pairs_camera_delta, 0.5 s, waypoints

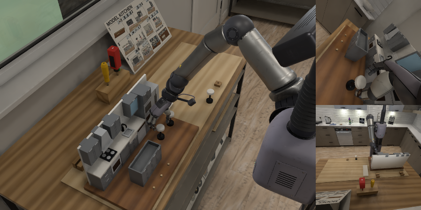R 11 75 1194, 4 72 69, -85 39 -35, 49, tips 13 9 105, 20 70 105, 5 70 105, -8 34 55. Base. Camera 993, -4 -72 -69

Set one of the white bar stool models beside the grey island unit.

position x=+0 y=+11 z=+11 rotation rx=+0.0 ry=+0.0 rz=+0.1 grip=+1 thumb thumb_x=+0 thumb_y=+0 thumb_z=+0 index index_x=+0 index_y=+0 index_z=+0 middle middle_x=+0 middle_y=+0 middle_z=+0 ring ring_x=+0 ring_y=+0 ring_z=-1 | base forward=+0 left=+0 turn_left=+0.0
